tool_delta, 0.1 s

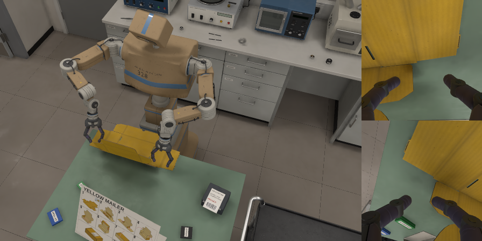R -479 1562 1051, -4 90 -43, 99 10 13, 30, tips 0 -24 146, 0 23 147. L -95 1586 922, -14 93 -34, 91 -1 -41, 65, tips 0 41 146, 0 -41 147. Base. Camera 2506, 1 79 61, 100 -1 0

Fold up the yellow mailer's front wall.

R508516493497497482501t500500500i500500500 L500487497501501504501t500500500i500499501
